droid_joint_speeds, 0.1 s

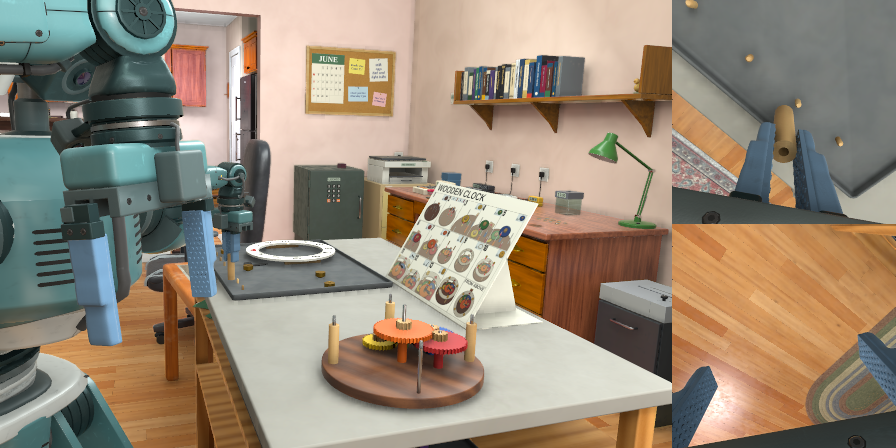R joints 140 51 -110 118 -60 91 -117, 363 -199 283, 12 0 -99, 0 100 0, 110. L joints 96 144 -90 74 -95 92 2, -108 714 75, 0 0 -100, 95 -31 0, 16. Torso joints 323. Base. Camera 637 -559 424, -34 93 -17, 94 35 3

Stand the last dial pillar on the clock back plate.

[0.00, -0.02, 0.00, -0.01, 0.01, 0.00, 0.01, 0.00, -0.16, -0.06, 0.18, 0.49, 0.14, 0.16, 0.55, 1.00, -0.002, 0.000, 0.000, 0.00]
